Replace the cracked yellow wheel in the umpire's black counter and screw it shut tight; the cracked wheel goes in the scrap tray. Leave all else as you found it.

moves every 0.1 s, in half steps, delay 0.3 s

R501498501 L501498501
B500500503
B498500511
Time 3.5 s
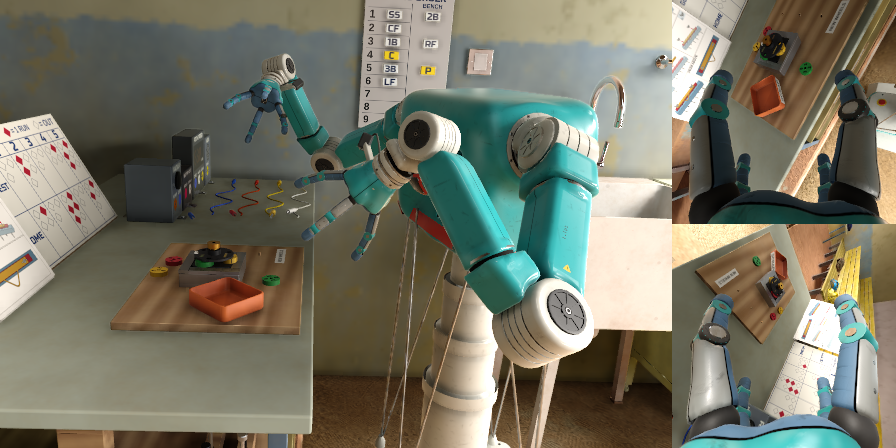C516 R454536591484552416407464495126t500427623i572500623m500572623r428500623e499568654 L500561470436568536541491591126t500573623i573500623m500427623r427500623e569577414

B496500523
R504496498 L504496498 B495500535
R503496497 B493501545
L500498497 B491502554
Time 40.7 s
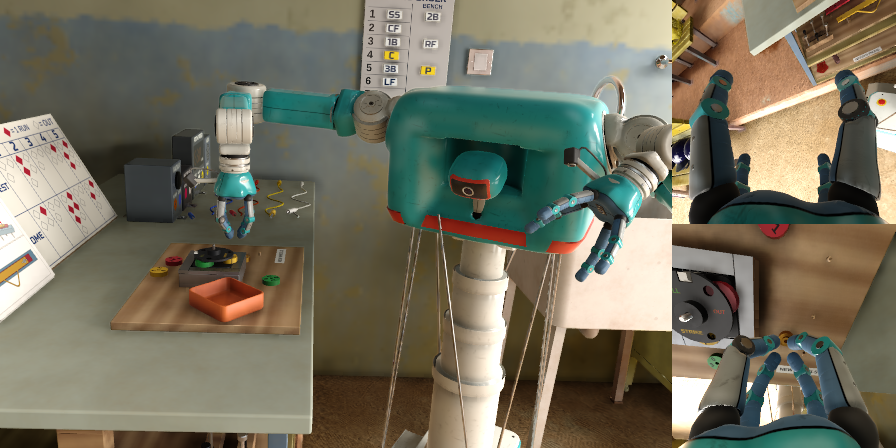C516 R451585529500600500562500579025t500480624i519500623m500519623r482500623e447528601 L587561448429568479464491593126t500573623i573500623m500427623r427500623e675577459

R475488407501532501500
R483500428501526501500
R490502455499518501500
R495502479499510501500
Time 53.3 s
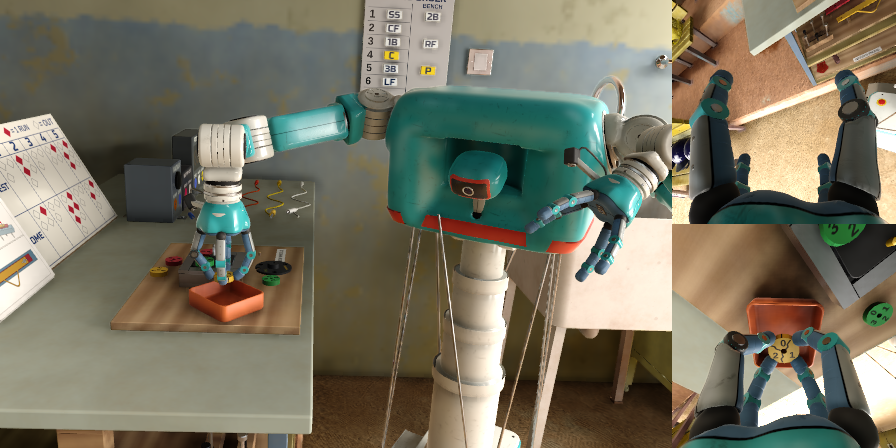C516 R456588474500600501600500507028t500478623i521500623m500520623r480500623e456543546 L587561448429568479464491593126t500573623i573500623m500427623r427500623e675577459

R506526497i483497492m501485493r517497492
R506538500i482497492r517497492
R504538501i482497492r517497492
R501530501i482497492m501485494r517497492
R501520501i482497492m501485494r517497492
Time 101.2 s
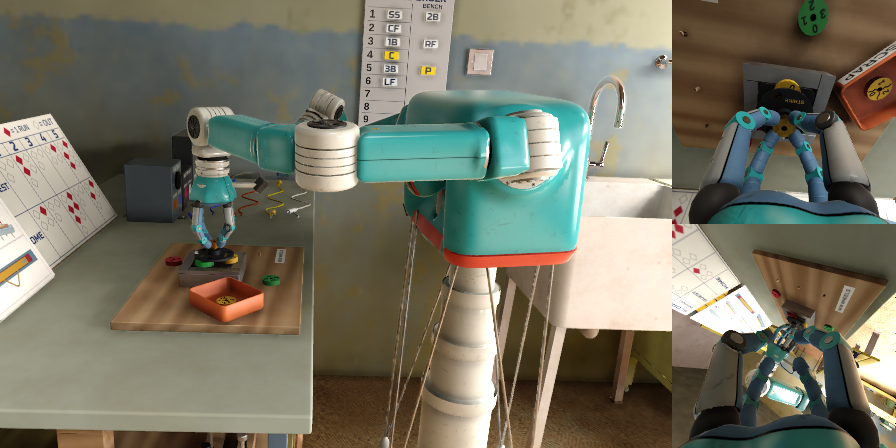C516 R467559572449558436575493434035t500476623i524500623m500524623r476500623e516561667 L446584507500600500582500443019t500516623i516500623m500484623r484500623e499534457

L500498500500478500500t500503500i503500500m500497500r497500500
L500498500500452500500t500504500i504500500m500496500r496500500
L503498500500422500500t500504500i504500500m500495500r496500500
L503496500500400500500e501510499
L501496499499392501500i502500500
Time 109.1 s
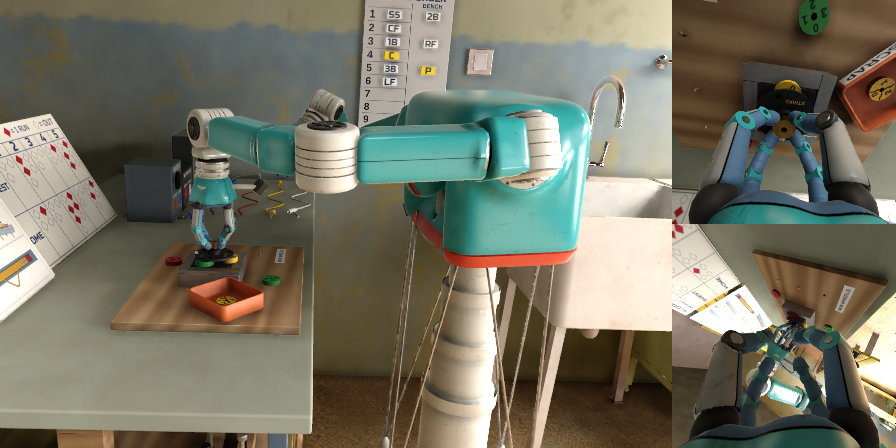C516 R467559572449558436575493434035t500476623i524500623m500524623r476500623e516561667 L446585507500600500582500442018t500516623i516500622m500484623r484500623e499534456

L501496501500496500500t500503500i503500500m500497500r497500500
L500496500500476500500t500504500i504500500m500496500r497500500
L501496499499452499500
L503496500499424499500r498500500
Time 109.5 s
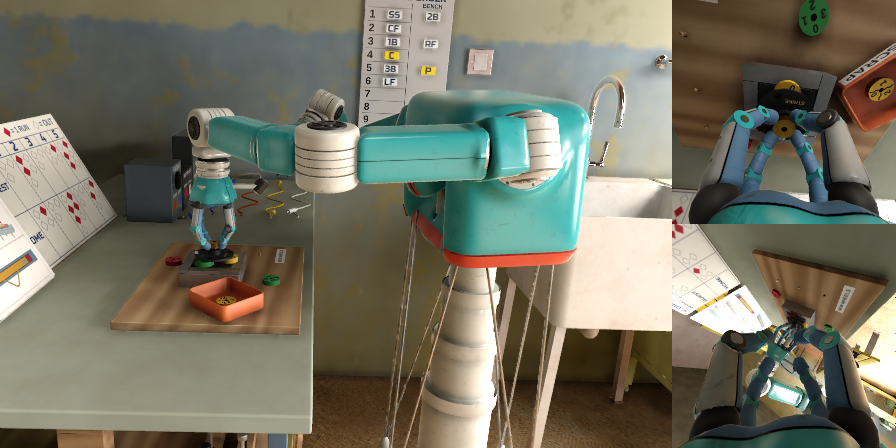C516 R467559572449558436575493434035t500476623i524500623m500524623r476500623e516561667 L446585507500600500582500443023t500518623i518500623m500482623r481500623e499534456

L501498501499402501500t500501500i502500500m500498500r498500500
L500498500499392501500t500501500
L501498499500388500500e500512500
L503496500500388500500
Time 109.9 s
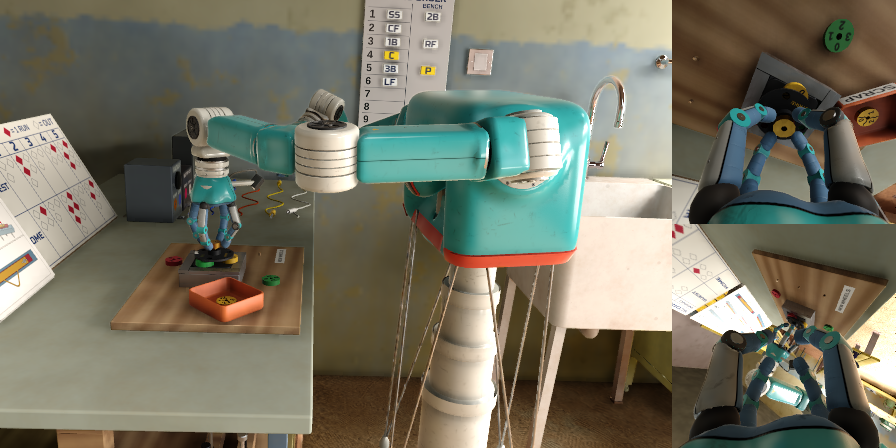C516 R467559572449558436575493434035t500476623i524500623m500524623r476500623e516561667 L446585507500600500600500492030t500522623i521500623m500478623r479500623e499534457

L503498500499390501500
L503496500499390501500
L501498499500390500500
L501498499500388500500
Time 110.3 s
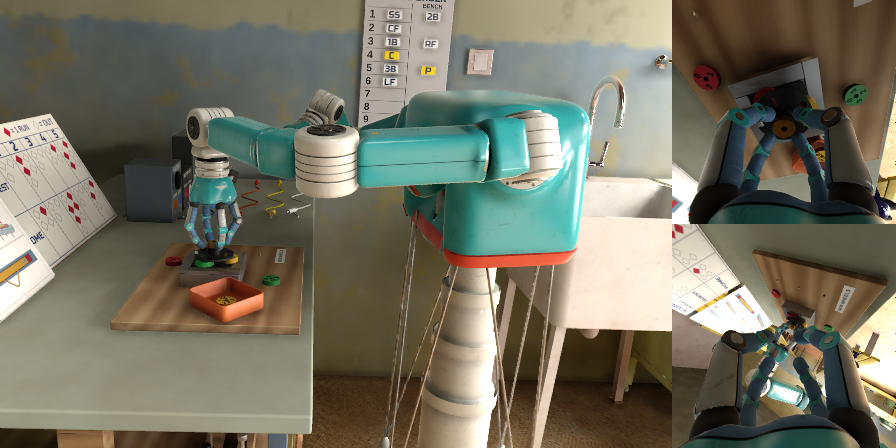C516 R467559572449558436575493434035t500476623i524500623m500524623r476500623e516561667 L446585507500600500573500568031t500522623i522500623m500478623r478500623e499536457

L501498501499388499500
L501496501499390499500
L500496500499390501500
L501496499499388501500e500514503
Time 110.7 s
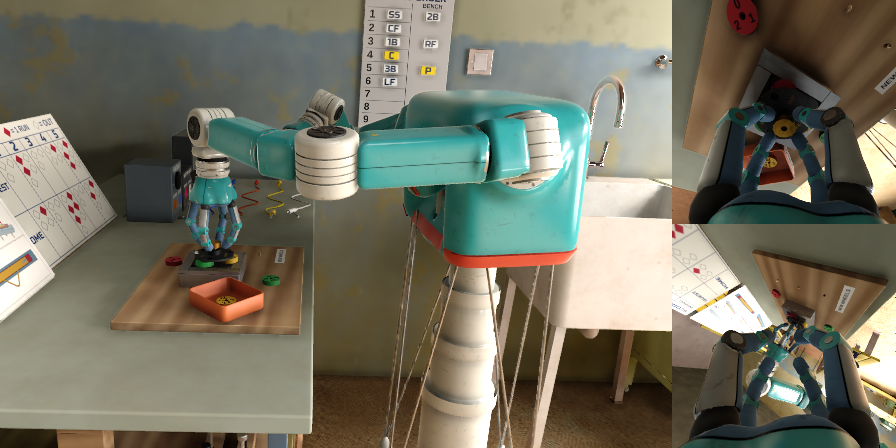C516 R467559572449558436575493434035t500476623i524500623m500524623r476500623e516561667 L446585507500600500501500600032t500522623i522500623m500478623r478500623e499537457

L503496500500390500500
L501498501500390500500
L501498501497390500500
L503498500497388500500
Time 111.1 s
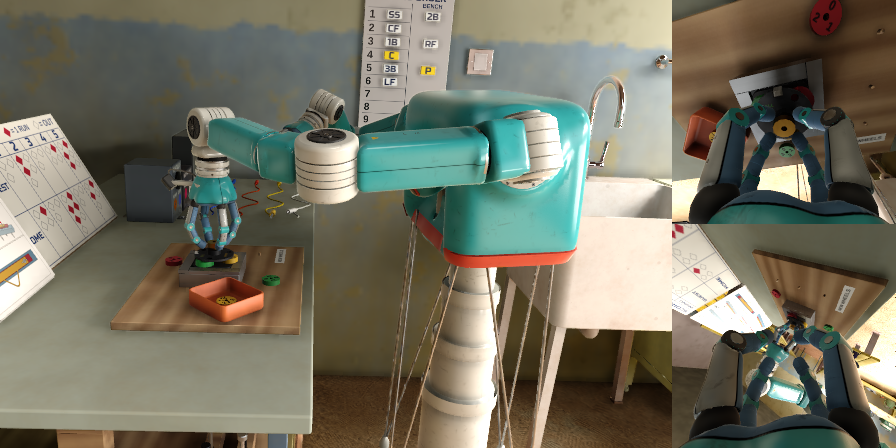C516 R467559572449558436575493434035t500476623i524500623m500524623r476500623e516561667 L446584507500600500427500569032t500522623i522500623m500478623r478500623e499539457

L503496500499388501500
L503496500500390500500
L500496500500390500500
L500498500500390500500
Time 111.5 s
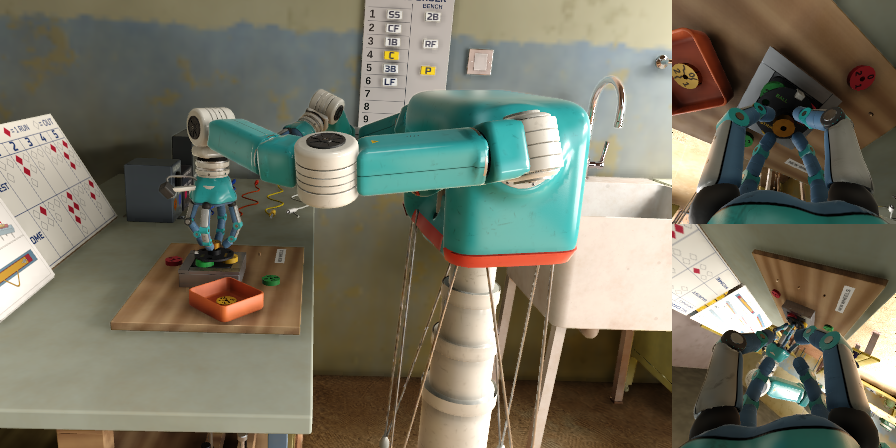C516 R467559572449558436575493434035t500476623i524500623m500524623r476500623e516561667 L446585507500600500400500493032t500522623i522500623m500478623r478500623e499540457

L503498500497390500500
L503498500499388499500
L501496501500388500500e502516504
L500496500499390501500
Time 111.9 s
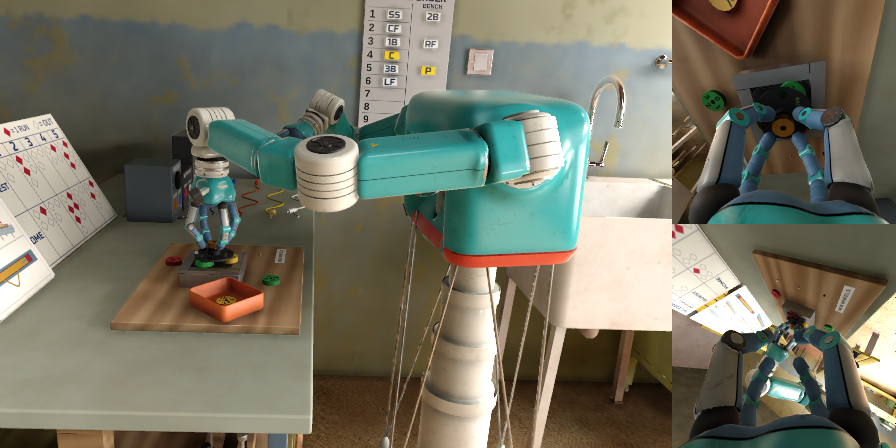C516 R467559572449558436575493434035t500476623i524500623m500524623r476500623e516561667 L446585507500600500436500423032t500522623i522500623m500478623r478500623e499541458

L501498501499394501500
L503498500500412500500
L503498500500434500500
L501496499500464500500
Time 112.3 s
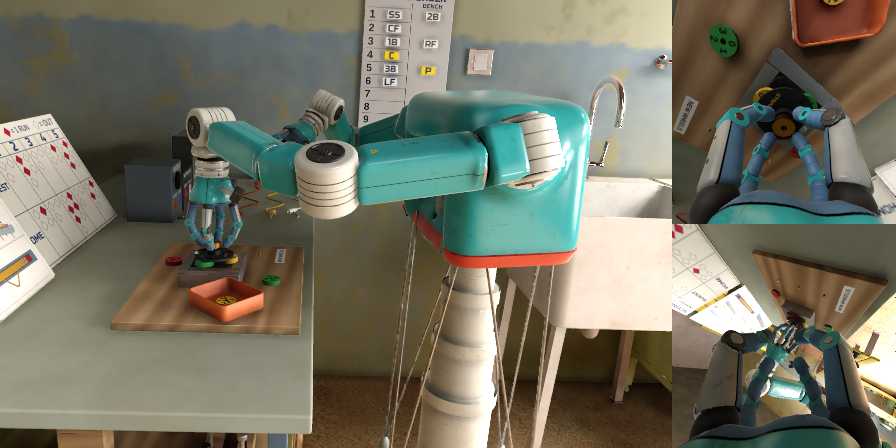C516 R467559572449558436575493434035t500476623i524500623m500524623r476500623e516561667 L446585507500600500512500401032t500522623i522500623m500478623r478500623e499544459

hold
L501496501500498500500
hold
hold
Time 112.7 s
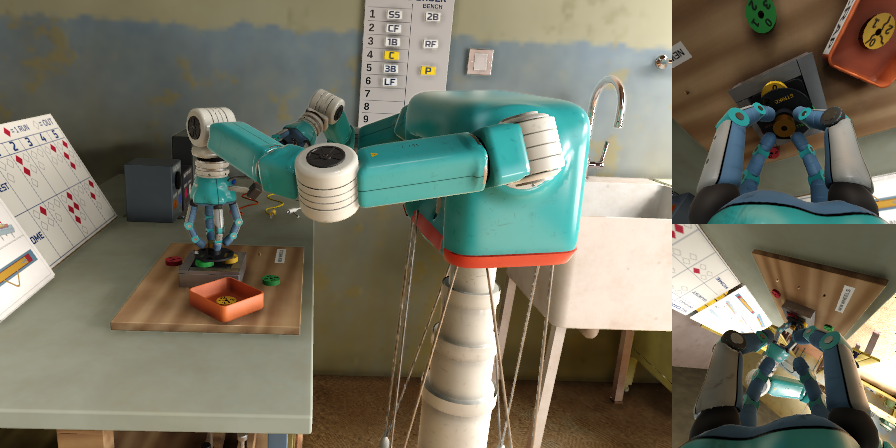C516 R467559572449558436575493434035t500476623i524500623m500524623r476500623e516561667 L446585507500600500542500409032t500522623i522500623m500478623r478500623e500545459

L501498499t500496500i496500500m500504500r504500500
L501500499t500491500i491500500m500509500r509500500
Lt500496499i494500498m500506498r507500498
L501498501500502500500t500499500i498500500m500503500r503500500
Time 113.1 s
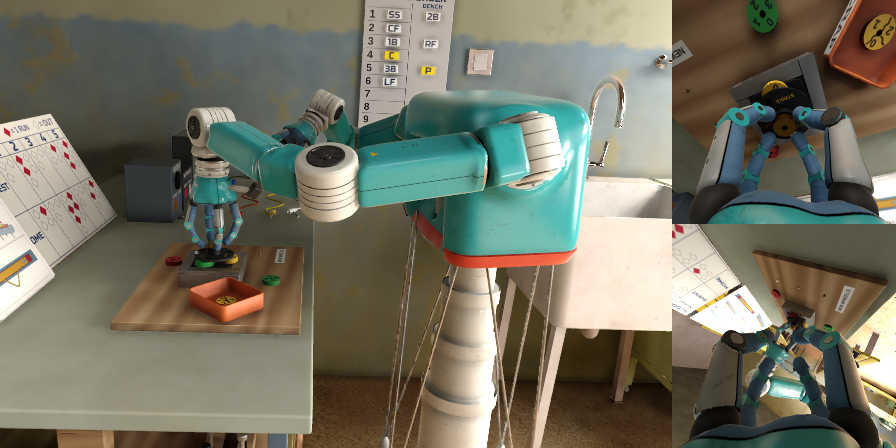C516 R467559572449558436575493434035t500476623i524500623m500524623r476500623e516561667 L446585507500600500542500409030t500522623i521500623m500478623r478500623e500544459

L501498501500510500500t500495498i495500498m500506498r506500498
L503498500500524500500t500490496i487500495m500513495r513500494
L503498500500546500500t500485493i480500490m500519490r520500489
L501496501500568500500t500486493i481500490m500519490r520500489
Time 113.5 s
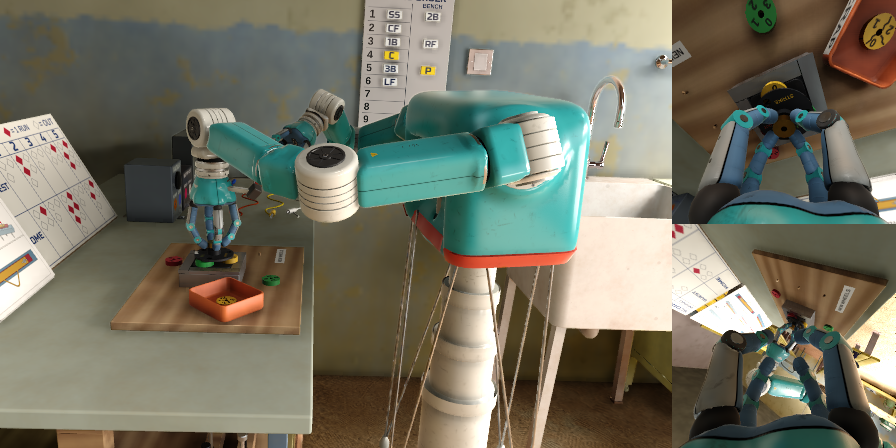C516 R467559572449558436575493434035t500476623i524500623m500524623r476500623e516561667 L446585507500600500539500408022t500518623i518500623m500483623r482500624e500544459

L501496501500588500500m500519489
L501496501501600501500
L501496501501606501500m500518490
L501496501501608499500
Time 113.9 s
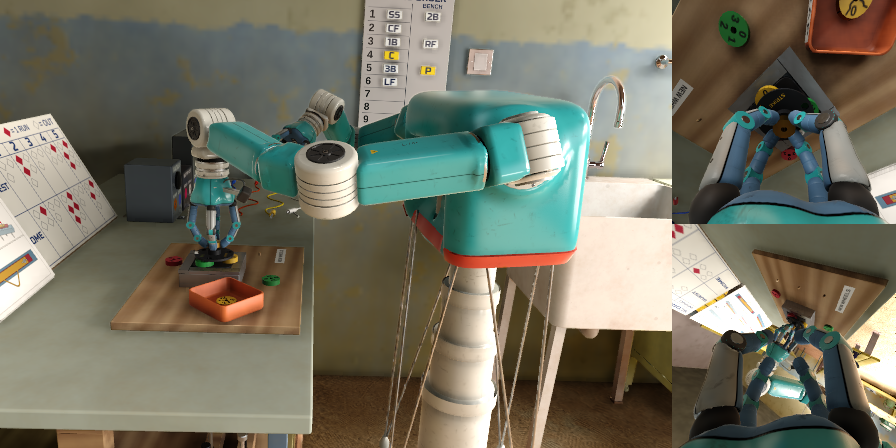C516 R467559572449558436575493434035t500476623i524500623m500524623r476500623e516561667 L446585507500600500493500400019t500516623i516500623m500484623r484500623e499543459

L501496501501608499500
L503498500501608501500
L503498500501608501500e500500497
L501496501500606500500
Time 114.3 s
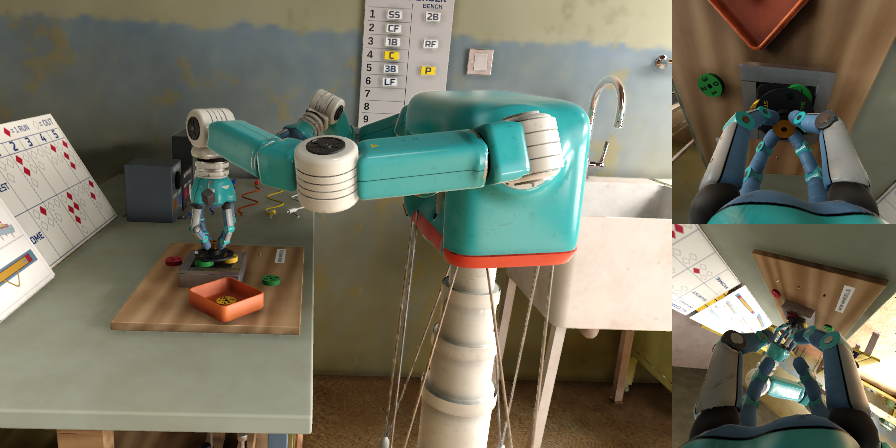C516 R467559572449558436575493434035t500476623i524500623m500524623r476500623e516561667 L446585507501600500424500435019t500516623i516500623m500484623r484500623e499541458

L501496501500608500500
L501496501501608501500
L503498500501606499500
L503498500501608499500
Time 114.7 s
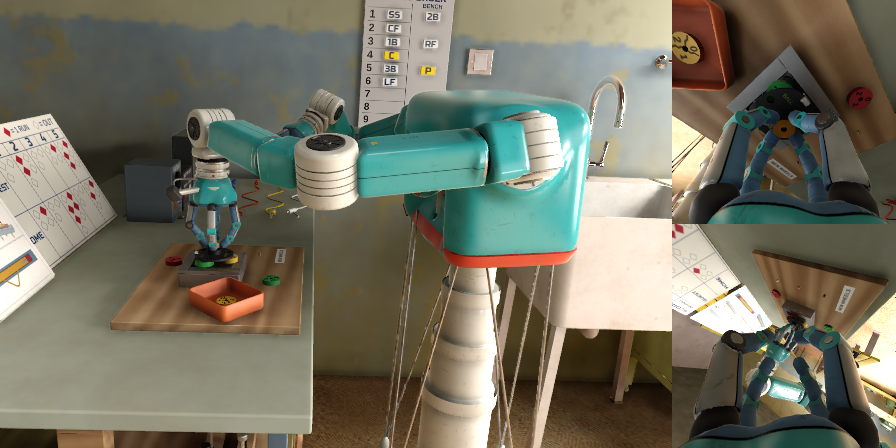C516 R467559572449558436575493434035t500476623i524500623m500524623r476500623e516561667 L446585507500600499400500509019t500516623i516500623m500484623r484500623e499539458

L501496501501608499500
L501496501501608501500
L501498501501608501500
L503498500500608500500
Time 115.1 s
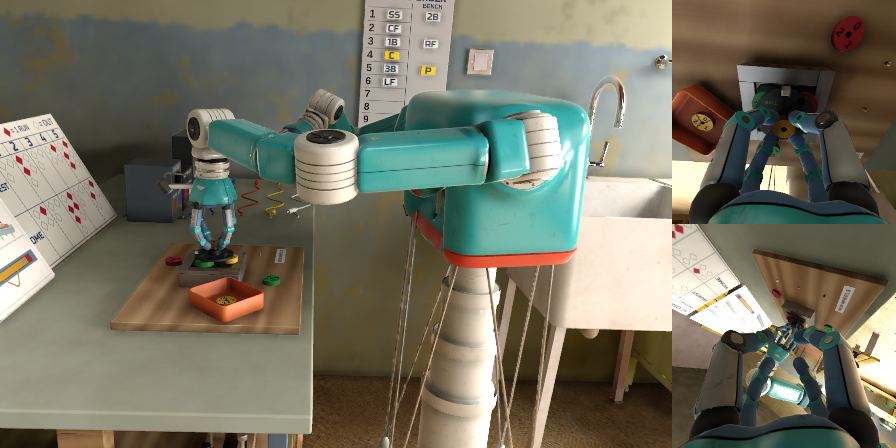C516 R467559572449558436575493434035t500476623i524500623m500524623r476500623e516561667 L446585507500600500436500577019t500516623i516500623m500484623r484500623e499538457

L501496501501606499500
L501496501501608499500
L503498500501608501500e499502499
L503498500501608501500
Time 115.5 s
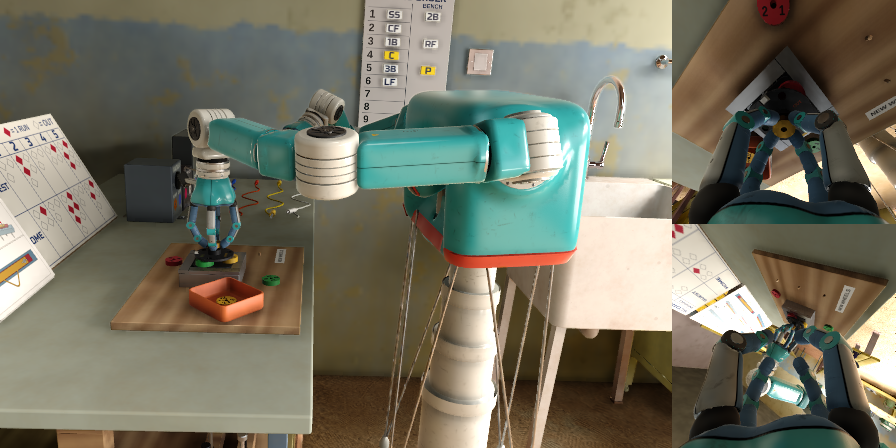C516 R467559572449558436575493434035t500476623i524500623m500524623r476500623e516561667 L446585507500600500510500599018t500516623i516500623m500484623r484500623e499536457

L503498500501608499500
L501496501501608499500
L501496501500608500500
L503498500500608500500
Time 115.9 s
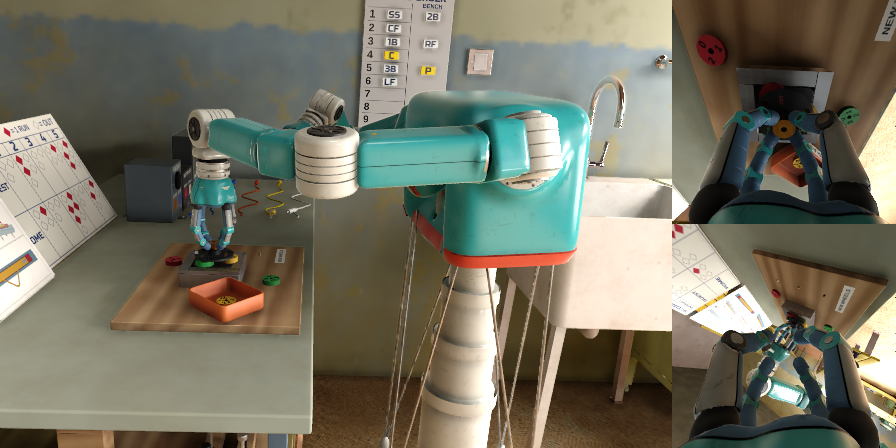C516 R467559572449558436575493434035t500476623i524500623m500524623r476500623e516561667 L446585507500600500578500562018t500516623i516500623m500484623r484500623e499536456

L503498500500606500500
L501496501503604500500
L501496501503586500500
L503498500500564500500
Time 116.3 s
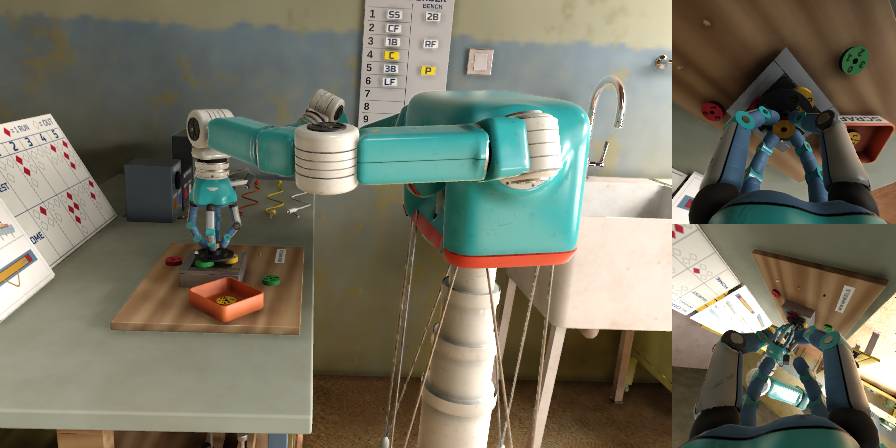C516 R467559572449558436575493434035t500476623i524500623m500524623r476500623e516561667 L446585507500600500599500488018t500516623i516500623m500484623r484500623e499535456

L503498500499536501500
Li482501490r519501490
Li482501490r519501490
Li482501490r519501490
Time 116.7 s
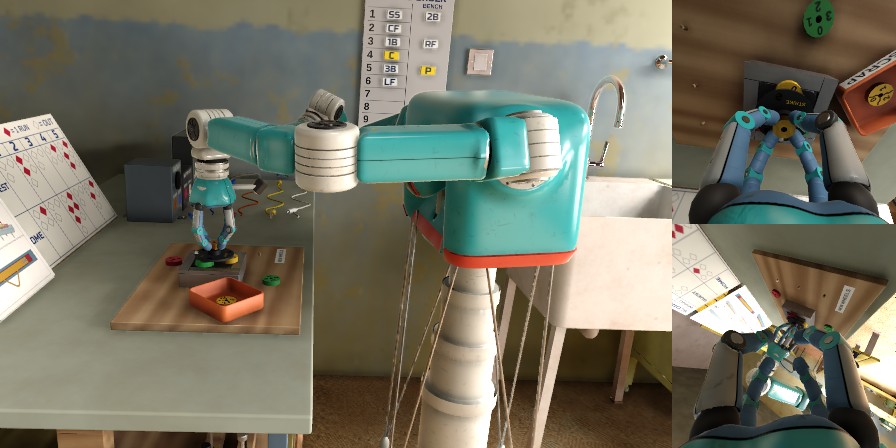C516 R467559572449558436575493434035t500476623i524500623m500524623r476500623e516561667 L446585507500600500582500443018t500516623i516500623m500484623r484500623e499534456

Lt500490495i486501493m500514493r514501493
L501496501t500496498i495500498m500505498r505500498
L501494501t500501500i501500500m500499500r499500500
Lt500502500i502500500m500498500r498500500
L503496500500496500500t500503500i503500500m500497500r497500500
L501496499500476500500t500504500i504500500m500496500r497500500
L501496499500452500500i503500500
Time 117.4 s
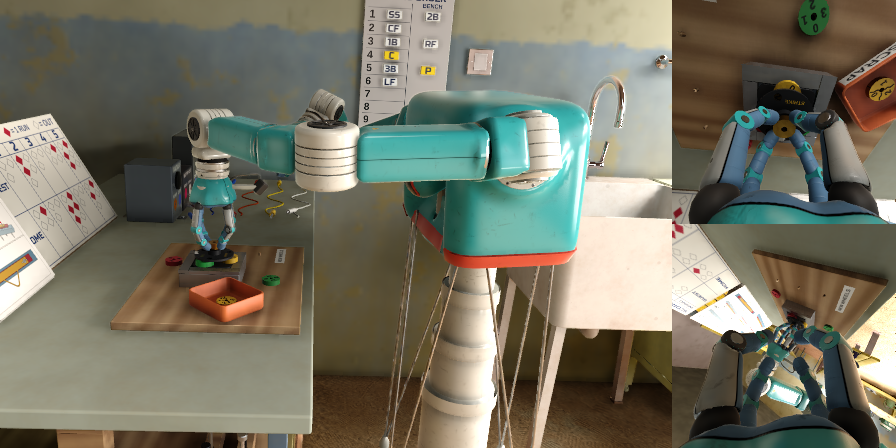C516 R467559572449558436575493434035t500476623i524500623m500524623r476500623e516561667 L446585507500600500582500442022t500518623i517500623m500483623r482500623e499534456

L500496500500424500500i502500500r498500500e500512503
L501498501500404500500i502500500m500498500
L501498501500394500500r499500500
L501496499497392500500r499500500
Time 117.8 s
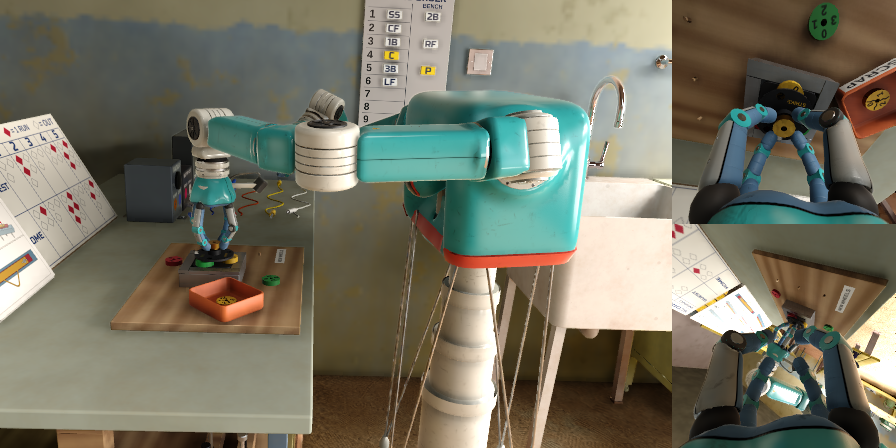C516 R467559572449558436575493434035t500476623i524500623m500524623r476500623e516561667 L446585507500600500593500464030t500522623i521500623m500479623r479500623e499535456

L503496500497392500500
L503496500499392501500
L503498500500392500500
L500498500500392500500
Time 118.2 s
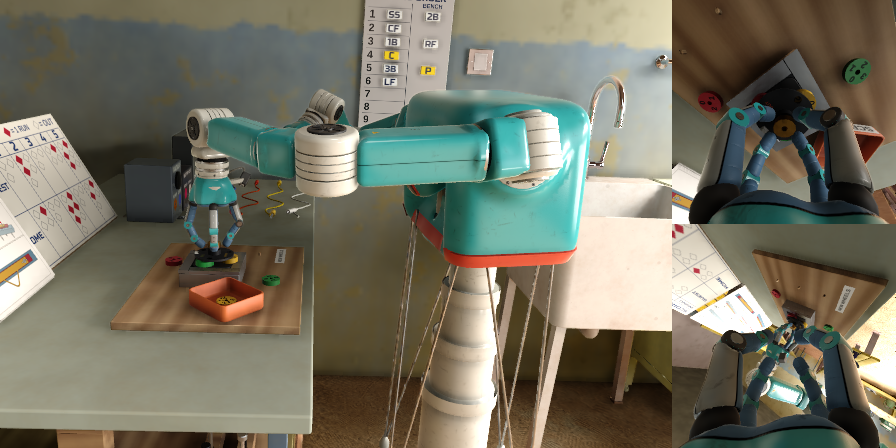C516 R467559572449558436575493434035t500476623i524500623m500524623r476500623e516561667 L446585507500600500591500540031t500522623i522500623m500478623r478500623e499536457

L501498501500392500500
L503496500499390501500
L501496499499390501500
L500496500499392501500
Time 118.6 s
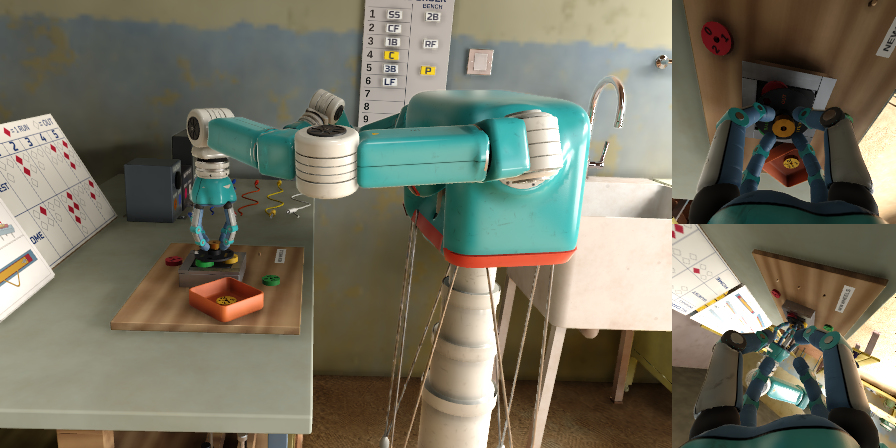C516 R467559572449558436575493434035t500476623i524500623m500524623r476500623e516561667 L446585507500600500535500594031t500522623i522500623m500477623r478500623e499536457

L501498501500392500500
L501498501500392500500e500512503
L503496500499392499500
L503496500499392499500
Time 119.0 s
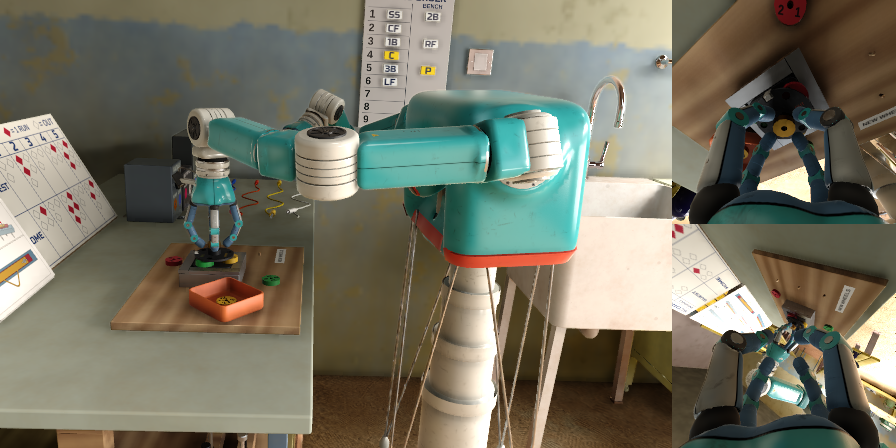C516 R467559572449558436575493434035t500476623i524500623m500524623r476500623e516561667 L446585507500600500457500590031t500522623i522500623m500477623r478500623e499537457

L501496501499392501500
L503498500499392501500
L503498500500392500500
L500498500499392499500e503514506
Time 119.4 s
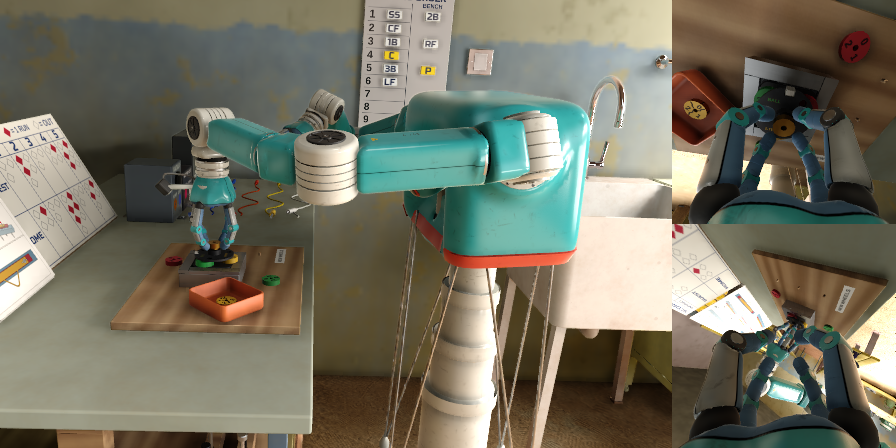C516 R467559572449558436575493434035t500476623i524500623m500524623r476500623e516561667 L446585507500600500405500531031t500522623i522500623m500477623r478500623e499539457

L500498500499392499500
L501496501499390501500
L503496500499392501500
L503498500500396500500
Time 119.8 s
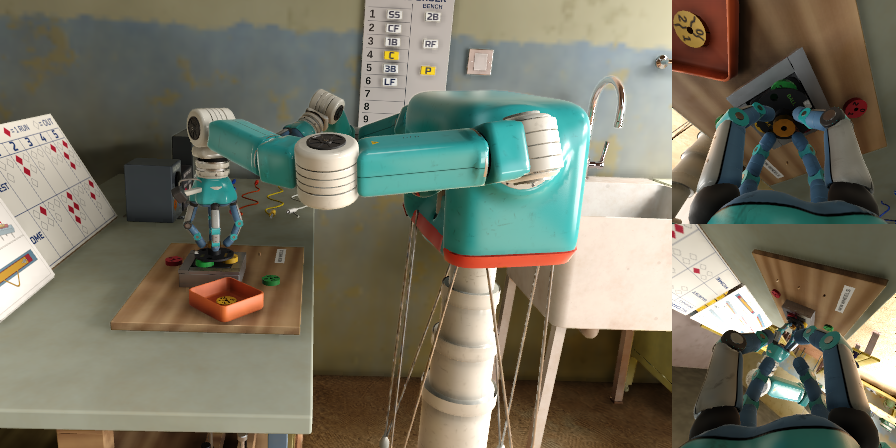C516 R467559572449558436575493434035t500476623i524500623m500524623r476500623e516561667 L446585507500600500411500454031t500522623i522500623m500477623r478500623e499541458

L501498501500412500500
L500496500499434499500
L500496500500464500500
hold
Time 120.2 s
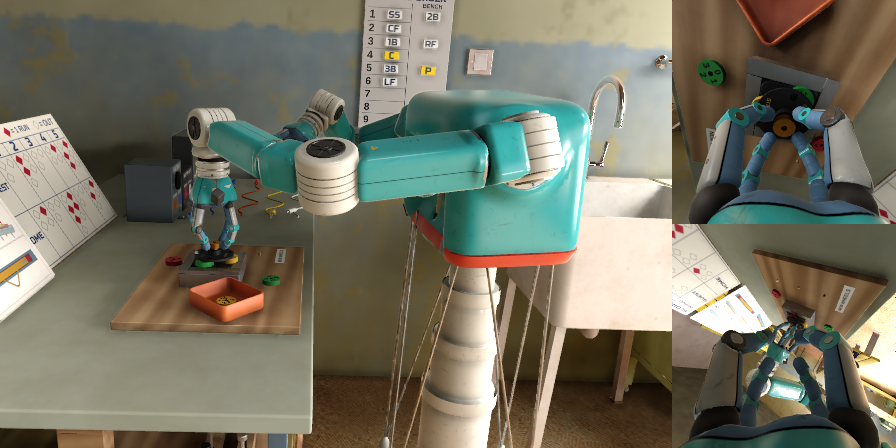C516 R467559572449558436575493434035t500476623i524500623m500524623r476500623e516561667 L446585507500600500469500405031t500522623i522500623m500477623r478500623e499542458

hold
L503496500
hold
L503498500t500495500i497500500m500504500r505500500
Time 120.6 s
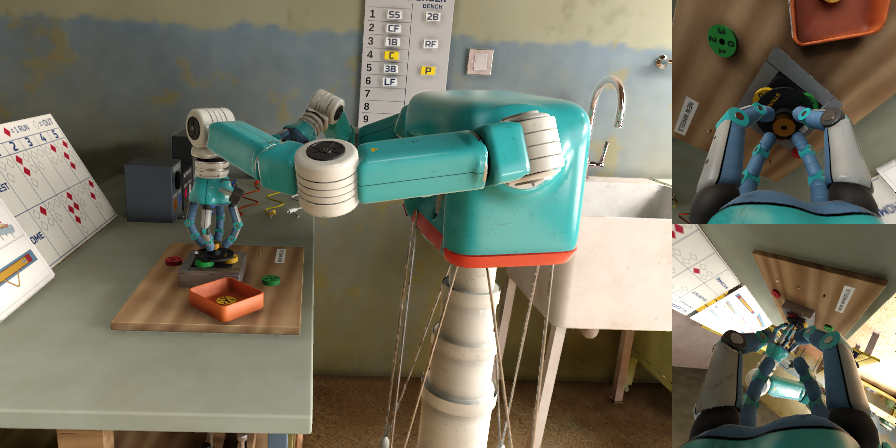C516 R467559572449558436575493434035t500476623i524500623m500524623r476500623e516561667 L446585507500600500491500400031t500522623i522500623m500477623r478500623e499543458

Lt500490500i489500500m500511500r506500500
L503500500t500495500r506500500
Li495500500m500506500r506500500
L501498501500502500500t500497499m500503499r503500499
L500500500499510499500t500487494i486500492m500515491r515500492
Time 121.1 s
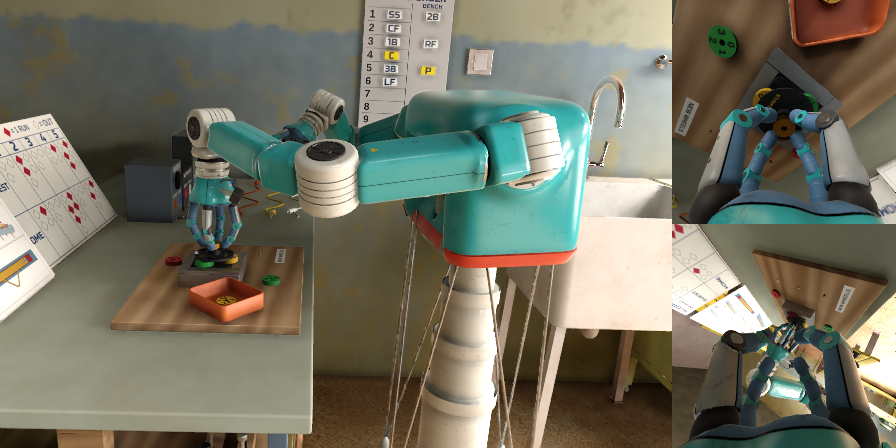C516 R467559572449558436575493434035t500476623i524500623m500524623r476500623e516561667 L446585507500600500491500400020t500517624i517500624m500483624r482500624e499543458

L503500500500524500500t500480488i474500483m500527482r525500483
L503498500500546500500t500479487i472500481m500529481r527500482
L503498500500566500500t500483490i477500486m500524486r522500487
L501496501500586500500t500482490i475500485m500526484r523500486
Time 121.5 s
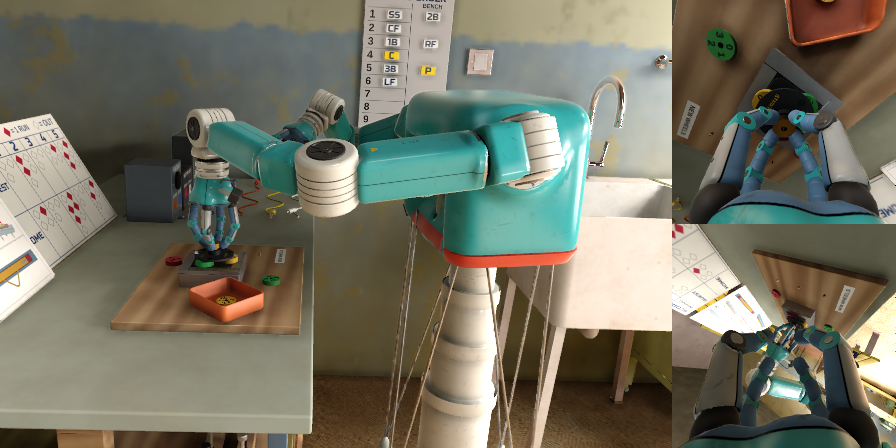C516 R467559572449558436575493434035t500476623i524500623m500524623r476500623e516561667 L446585507500600500483500402017t500515623i515500623m500485623r484500623e499543458

L501496501501598501500i475500484m500526483r524500485
L503498500501604501500t500481489
L503498500500604500500
L501498501500606500500e499498501
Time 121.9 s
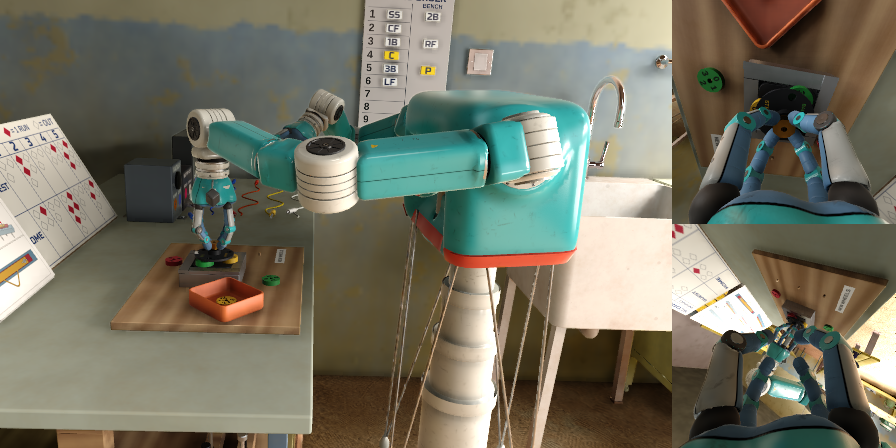C516 R467559572449558436575493434035t500476623i524500623m500524623r476500623e516561667 L446585507500600500430500428017t500515623i515500623m500485623r485500623e499541458

L503498500501606499500
L503498500501606499500
L503498500500606500500t500479487i472500481m500529480r527500482
L503498500501606501500t500477485i469500478m500532477r530500479
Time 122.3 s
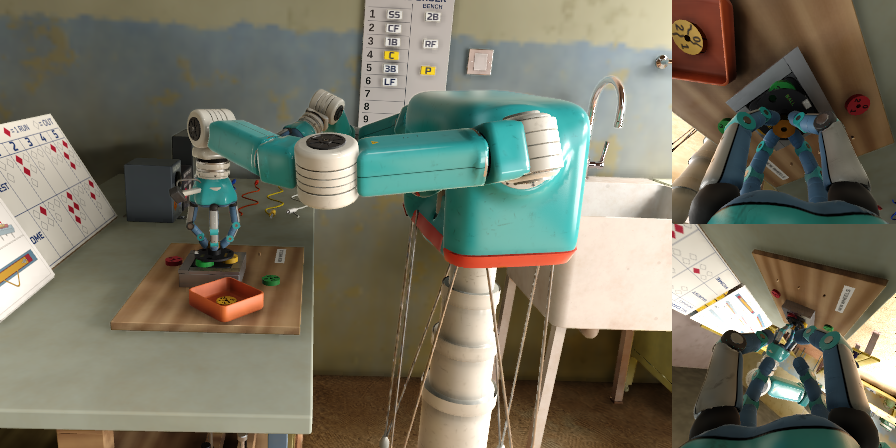C516 R467559572449558436575493434035t500476623i524500623m500524623r476500623e516561667 L446585507500600500400500498017t500515623i515500623m500485623r485500623e499540457

L503498500503604500500t500481489i475500484m501526483r524500485
L503498500501606499500t500479487i472500481m501529480r527500482
L503498500500606500500t500477486i469500478m501532477r530500479
L503498500500604500500t500474483i466500474m501535473r533500475
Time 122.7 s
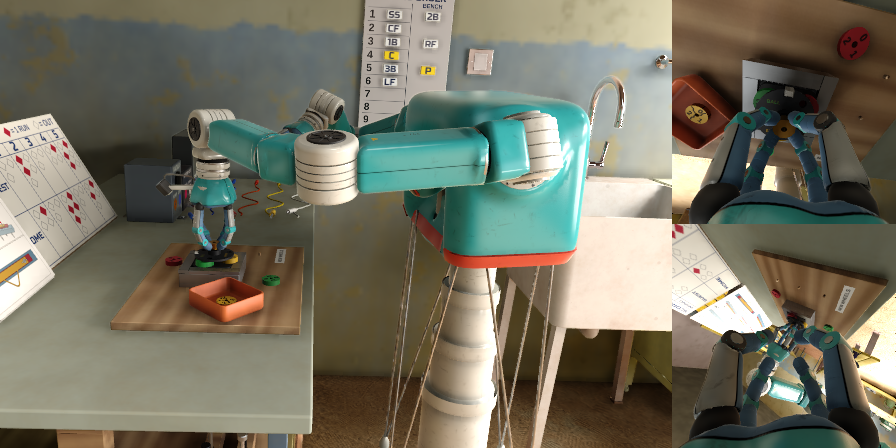C516 R467559572449558436575493434035t500476623i524500623m500524623r476500623e516561667 L446585507500600500427500569017t500515623i515500623m500485623r485500623e499538457

L503498500500606500500
L503498500501606499500t500475483m501534474r532500476
L503498500501604499500m501534474
L503498500503606500500
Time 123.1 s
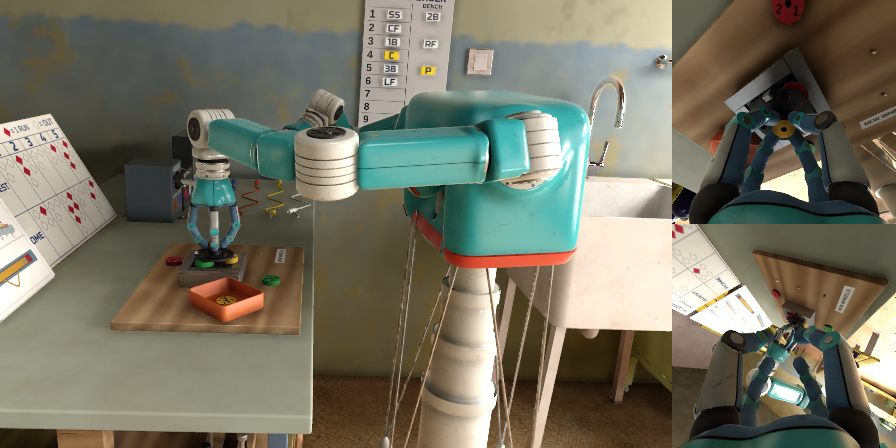C516 R467559572449558436575493434035t500476623i524500623m500524623r476500623e516561667 L446585507500600500497500600017t500515623i515500623m500485623r485500623e499536457

L503498500501604501500e500506500
L503498500500596500500
L503498500500588500500
L503498500500578500500m501535473
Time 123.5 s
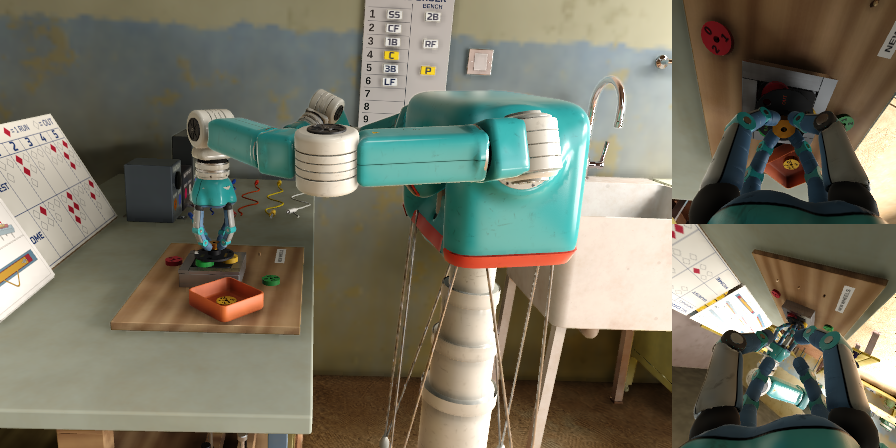C516 R467559572449558436575493434035t500476623i524500623m500524623r476500623e516561667 L446585506500600500567500574017t500515623i515500623m500485623r485500623e499536456

L504498501501568499500
L504498501501556499500
L504498501500548500500
L504498501500540500500
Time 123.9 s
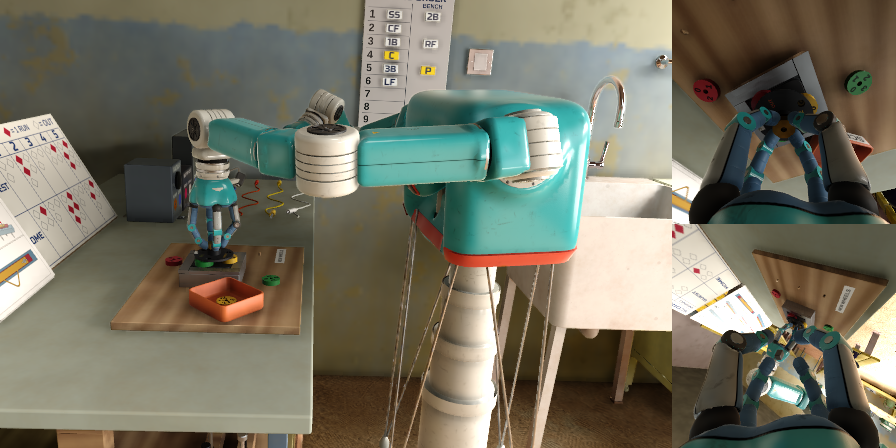C516 R467559572449558436575493434035t500476623i524500623m500524623r476500623e516561667 L446585506500600500597500525017t500515623i515500623m500485623r485500623e499535456

L504498501500530500500
L504498501500518500500
hold
hold
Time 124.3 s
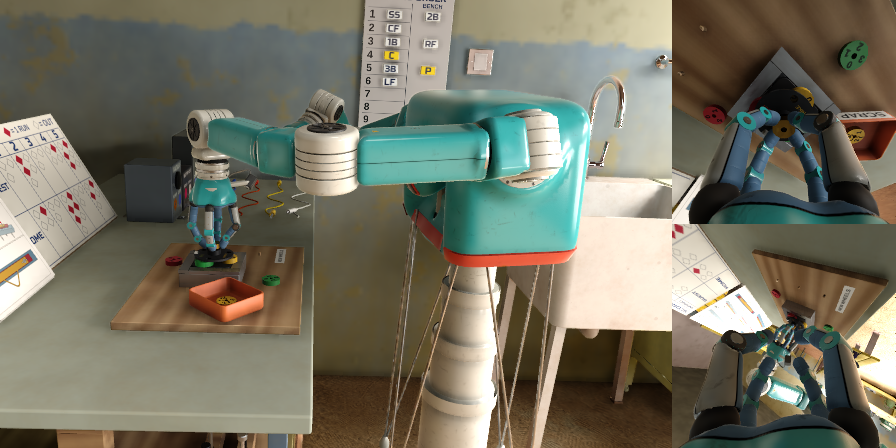C516 R467559572449558436575493434035t500476623i524500623m500524623r476500623e516561667 L446585506500600500600500497017t500515623i515500623m500485623r485500623e499535456

L503496500500500500500t500481488i473500482m501528481r526500483
Lt500493497i490500496m500511496r510500496
L504496501500500500500t500501500i501500500m500499500r499500500
Lt500502500i502500500m500498500r498500500
L501494501t500503499i503500499m500498499r497500499
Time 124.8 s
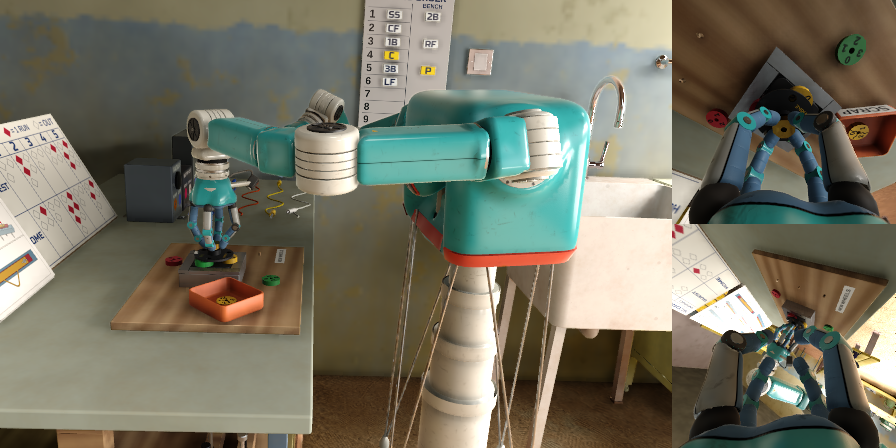C516 R467559572449558436575493434035t500476623i524500623m500524623r476500623e516561667 L446585506500600500600500495017t500515623i515500623m500485623r485500623e499535456

L501490501t500504499i503500499m500497499r497500499
L501484501t500511500i511500500m500488499r489500500
L503478500t500519501i519500501m500481500r481500501
L501472499503496506500t500520501i520500501m500480500r480500501
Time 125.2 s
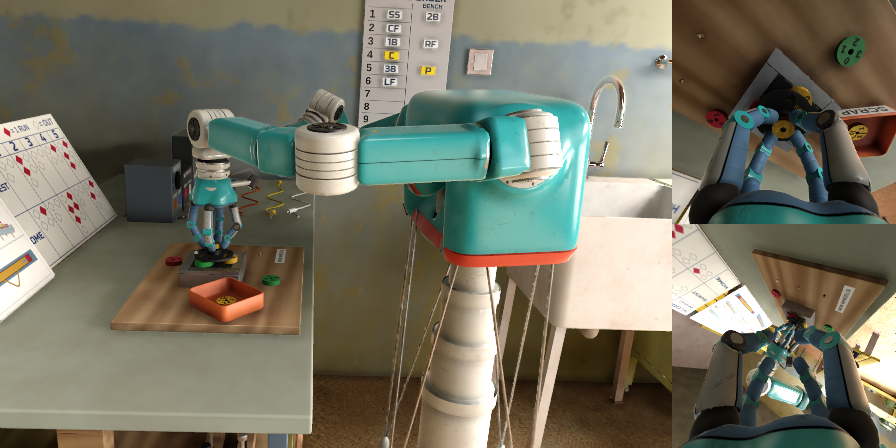C516 R467559572449558436575493434035t500476623i524500623m500524623r476500623e516561667 L446585506500600500600500495024t500518623i518500623m500481624r481500623e499535456

L503466500507492513500t500513500r486500500
L506460497512488519500
L511456497515486525500
L520454494515486528500t500501500
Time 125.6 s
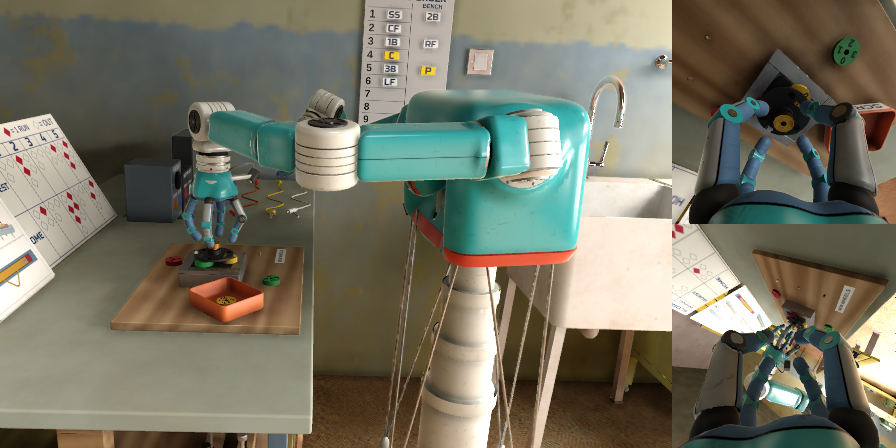C516 R467559572449558436575493434035t500476623i524500623m500524623r476500623e516561667 L446580507497600502600503497062t500538624i536500624m500463623r463500624e499532453

L525454494515484528500r499500500
L530458492515484528500
L532460492516484529500
L534462491518486528500
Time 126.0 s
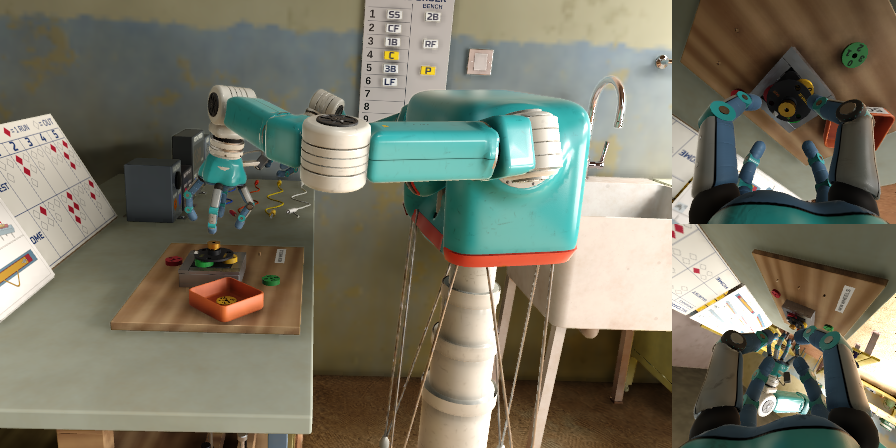C516 R467559572449558436575493434035t500476623i524500623m500524623r476500623e516561667 L448571506478597511597521508070t500541623i541500624m500458623r459500623e503530440

L534462491516486526500
L532462492515484528500
L532464492515484528500
L530468492516484526500
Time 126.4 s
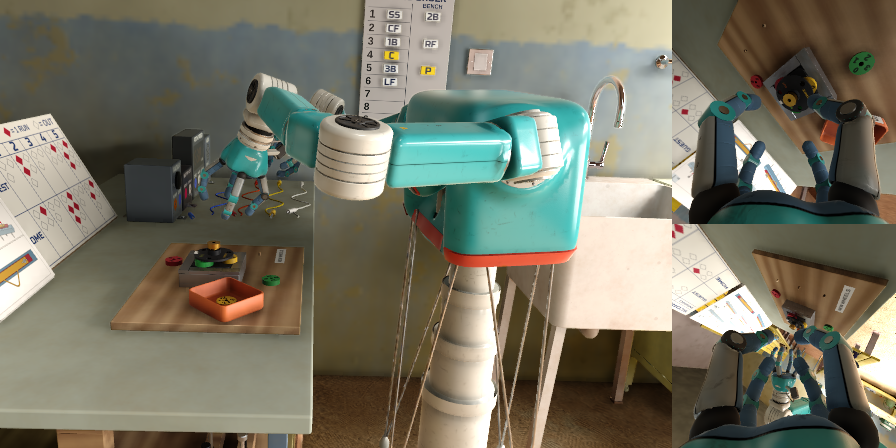C516 R467559572449558436575493434035t500476623i524500623m500524623r476500623e516561667 L454563504456588519589539522070t500542623i541500624m500458623r459500623e509530429

L524472495516486526500
L520478497515486528500
L517484497515484528500
L513490498513486524500
